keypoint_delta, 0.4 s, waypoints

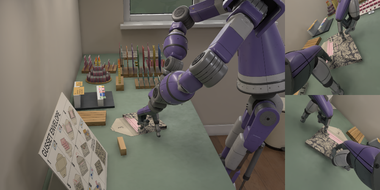R 78 696 1526, 14 99 6, -91 16 -39, 0, tips 33 78 94, 28 104 124, 5 40 64, -10 38 59. L 22 708 1359, 1 100 -1, 66 -2 -75, 66, tips 15 12 123, 14 -94 127, 6 -44 74, -10 -40 66. Base. Camera 730, 0 37 93, 100 1 0

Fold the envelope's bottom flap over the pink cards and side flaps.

R523505510503500502503500502t500500501i500498500m500500500r500500500 L497503509503499494497501501t500500500i501490497m500500500r500500500 B500500500
